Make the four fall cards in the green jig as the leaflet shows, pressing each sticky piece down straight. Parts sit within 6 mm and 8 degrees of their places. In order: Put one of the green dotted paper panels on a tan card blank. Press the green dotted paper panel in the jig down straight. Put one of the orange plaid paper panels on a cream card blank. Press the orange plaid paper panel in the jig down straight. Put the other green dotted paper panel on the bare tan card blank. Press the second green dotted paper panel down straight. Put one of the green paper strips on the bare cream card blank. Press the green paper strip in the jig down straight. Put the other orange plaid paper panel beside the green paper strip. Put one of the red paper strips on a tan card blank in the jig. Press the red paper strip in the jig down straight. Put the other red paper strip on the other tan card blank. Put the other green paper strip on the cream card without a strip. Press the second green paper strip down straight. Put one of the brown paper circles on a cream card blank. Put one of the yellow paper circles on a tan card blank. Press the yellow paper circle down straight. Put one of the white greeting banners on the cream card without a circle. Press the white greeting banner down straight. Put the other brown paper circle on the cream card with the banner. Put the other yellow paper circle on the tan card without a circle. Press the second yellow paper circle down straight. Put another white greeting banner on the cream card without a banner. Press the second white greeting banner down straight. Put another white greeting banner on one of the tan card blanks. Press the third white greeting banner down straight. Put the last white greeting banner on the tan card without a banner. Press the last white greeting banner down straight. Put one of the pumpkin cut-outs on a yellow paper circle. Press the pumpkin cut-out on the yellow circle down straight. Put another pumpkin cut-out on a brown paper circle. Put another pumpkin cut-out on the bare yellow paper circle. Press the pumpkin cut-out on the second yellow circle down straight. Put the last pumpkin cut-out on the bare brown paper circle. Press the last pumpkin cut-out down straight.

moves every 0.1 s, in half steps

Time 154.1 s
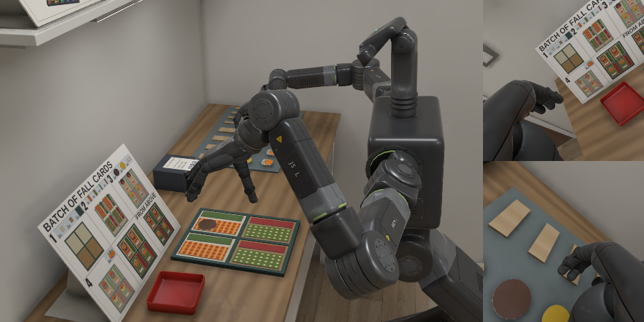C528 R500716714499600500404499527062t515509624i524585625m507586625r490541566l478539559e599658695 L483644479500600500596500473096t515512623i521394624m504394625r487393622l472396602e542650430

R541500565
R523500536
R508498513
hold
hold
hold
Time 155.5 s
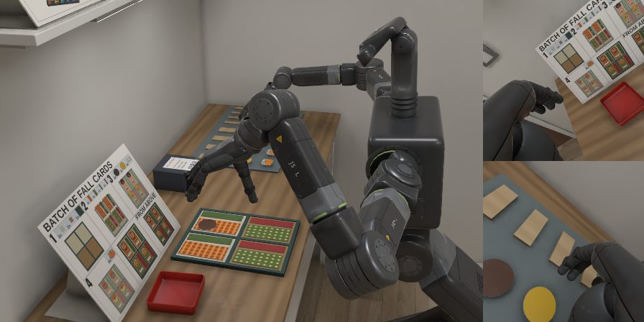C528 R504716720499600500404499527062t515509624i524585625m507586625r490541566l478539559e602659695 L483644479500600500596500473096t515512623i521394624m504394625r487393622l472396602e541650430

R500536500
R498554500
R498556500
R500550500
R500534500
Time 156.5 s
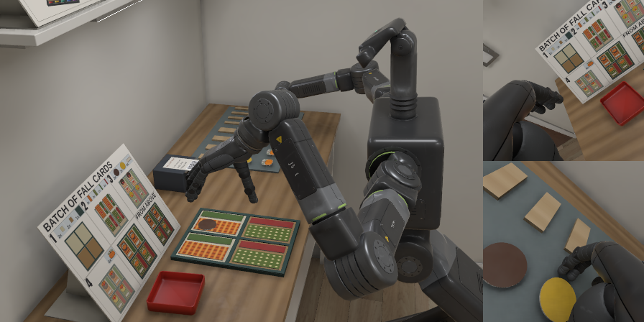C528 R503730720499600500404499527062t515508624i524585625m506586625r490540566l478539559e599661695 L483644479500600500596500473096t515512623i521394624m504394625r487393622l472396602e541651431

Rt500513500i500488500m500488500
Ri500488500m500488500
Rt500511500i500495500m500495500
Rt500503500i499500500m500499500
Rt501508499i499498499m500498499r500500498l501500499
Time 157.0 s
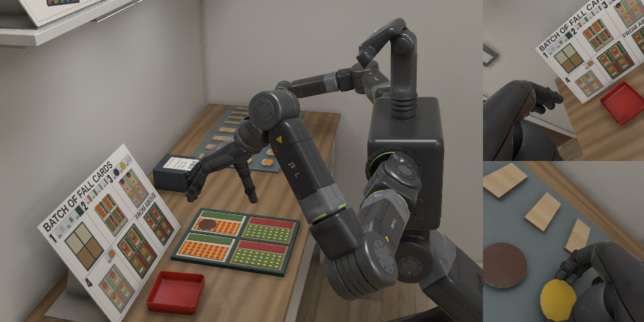C528 R503730720499600500404499527049t515513625i524576626m506577626r490540566l478539559e599661695 L483644479500600500596500473096t515512623i521394624m504394625r487393622l472396602e541651431

Rt501512498i499495499m500496498r500500497l501500497
hold
Rt501514499i500494500m500494499r500500497
Ri500494499r500500497l501500498
hold
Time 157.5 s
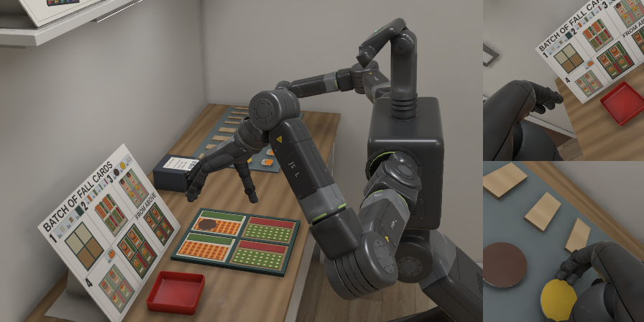C528 R503730720499600500404499527048t515513625i524575626m507577625r490540562l479539556e599661695 L483644479500600500596500473096t515512623i521394624m504394625r487393622l472396602e541651431

Rr500500497l500500498
hold
R500492498r500501497l500500498
R501472496
R500454486r500501497l500501498
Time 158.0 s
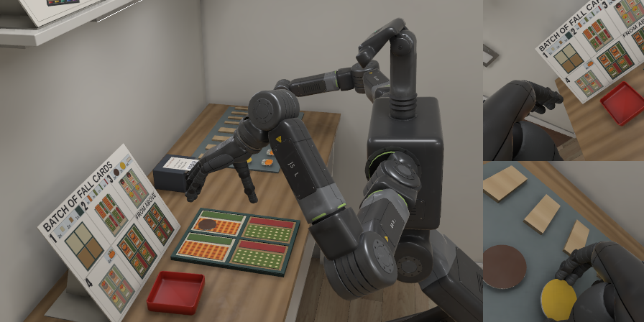C528 R503727720500600500404500527047t515514625i524575625m507577625r490541558l479540553e600661695 L483644480500600500596500473096t515512623i521394624m504394625r487393622l472396602e541651431

R499448467
R499452439
R499454413r500501499l500501499
R499458397
R497460388
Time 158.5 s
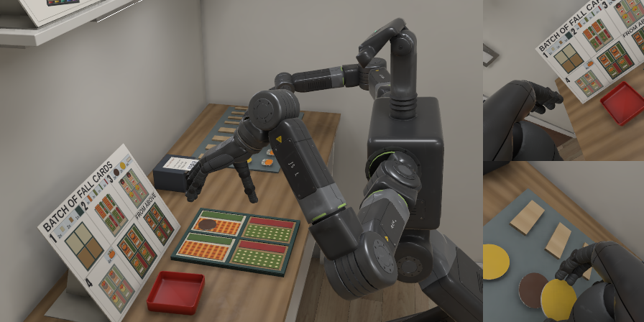C528 R503717704499600500404499527047t515514625i524575625m507577625r490542556l478541551e605658695 L483644479500600500596500473096t515512623i521394624m504394625r487393622l472396602e541651431

R497462386500500500500e500488500
R497464384e488486500
R497470384e476488498
R498478380e466494499
R496482380e456490497
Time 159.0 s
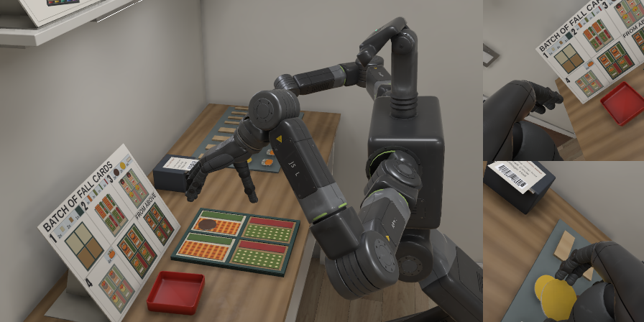C528 R503709673499600501404499527047t515514625i524575625m507577625r490542556l478541551e601656695 L483644479500600500596500473096t515512623i521394624m504394625r487393622l472396602e541650430

R498490380e446490496
R496492382e434492492
R498498380e427490489
R496498380
R498500380
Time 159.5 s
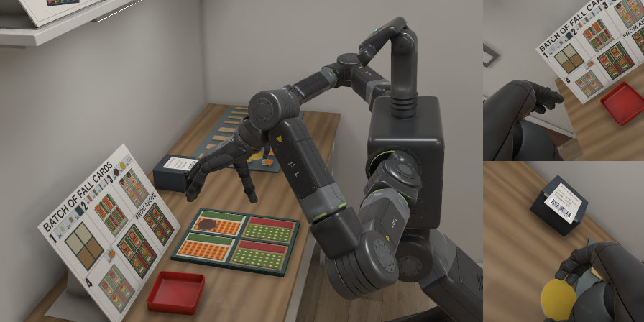C528 R502707643499600501404499527047t515514625i524575625m507577625r490542556l478541551e585653692 L483643479500600500596500473096t515512623i521394624m504394625r487393622l472396602e541650430

R498506380
R498506380e393494458
R498508380e391492447
R498510382e389496435
R498512380e390502425
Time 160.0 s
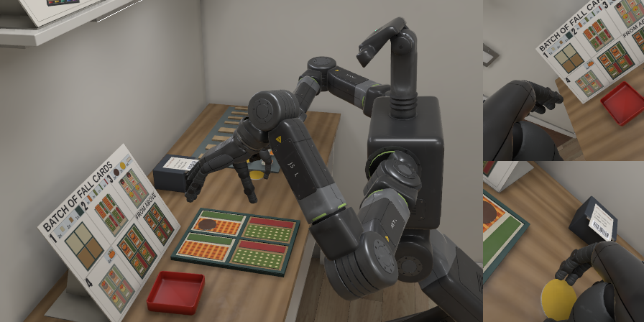C528 R501709616499600501404499527047t515514625i524575625m507577625r490542556l478541551e559652681 L483644479500600500596500473096t515512623i521394624m504394625r487393622l472396602e541650430

R500518383e395510417
R499518385e403512406
R499522385e411516404
R499522387e420520397
R500526391e432524399
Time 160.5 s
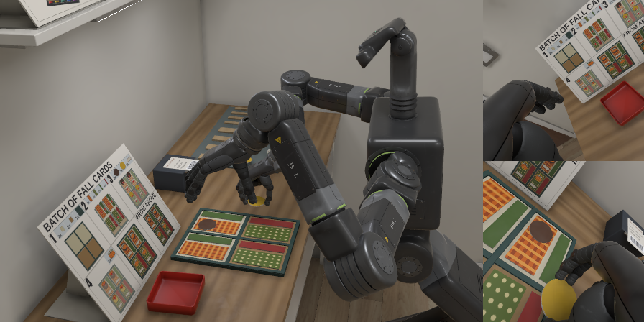C528 R500715584499600501404499527047t515514625i524575625m507577625r490542556l478541551e536656658 L483644479500600500596500473096t515512623i521394624m504394625r487393622l472396602e541651431

R500522407e448520405
R500518431
R500510460
R500502484
hold
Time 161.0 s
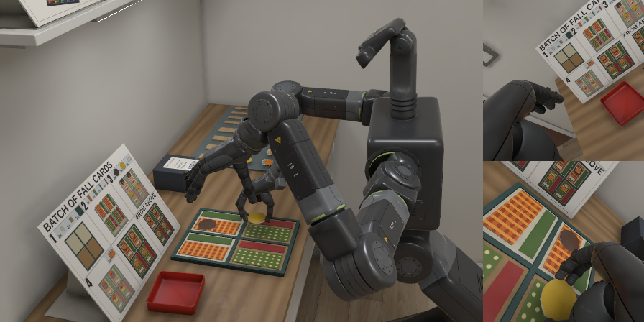C528 R500719571499600501404499527047t515514625i524575625m507577625r490542556l478541551e528659643 L483644479500600500596500473096t515512623i521394624m504394625r487393622l472396602e541651431

R502498502
hold
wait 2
R504498503
R503498505
hold
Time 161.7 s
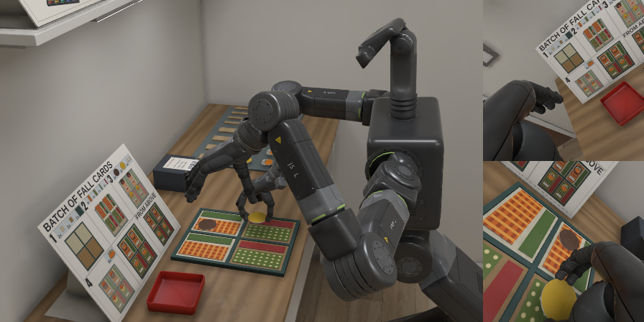C528 R500719571499600500404499527047t515514625i524575625m507577625r490542556l478541551e528659643 L483644479500600500596500473096t515512623i521394624m504394625r487393622l472396602e541651431

hold
hold
R502520500
R504540501
R504550501
R502540500t501510499i499495500m500495499r500501500
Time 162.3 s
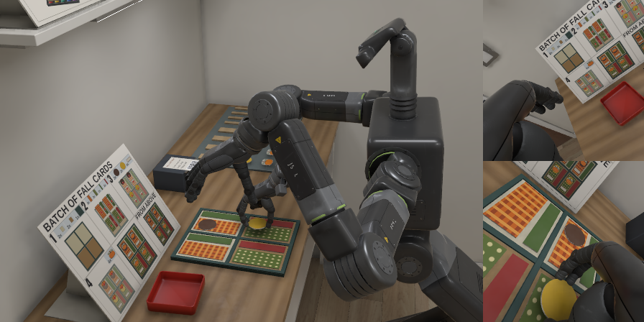C528 R501725571499600501404499527047t515514625i524575625m507577625r490542556l478541551e528663643 L483644479500600500596500473096t515512623i521394624m504394625r487393622l472396602e541651431

R502524500t500503500i500498500m500498500
Rt500499500i500501500m500501500r500499500
Rt500499500m500501500r500499500
Rt500498500i500502500m500502500
Rt500498500i500503500m500503500
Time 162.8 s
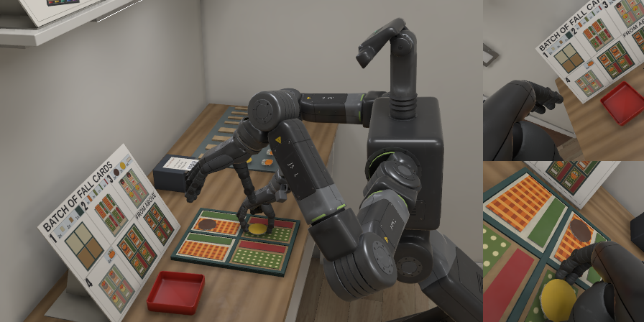C528 R501728571499600500404499527051t515511625i524577625m507579626r490542556l478541551e528666643 L483644479500600500596500473096t515512623i521394624m504394625r487393622l472396602e541651431

Rt500495500i500507500m500506500r500500501l500499501
Rt500497500i500507500r500498503l501498503
Rr500499506l501498505
hold
Rt500501500i499501500r500500503
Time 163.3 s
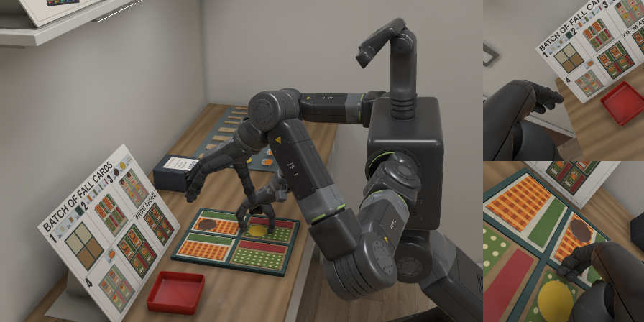C528 R501728571499600500404499527061t515508625i524584626m507584626r490540561l479539556e528666643 L483644479500600500596500473096t515512623i521394624m504394625r487393622l472396602e541651431

Rr500500502l500500502
Rr500500502
Rl500500502
Rr500500502
Rr500500502l500500502
R508492501
R518482499499500496500e498486498
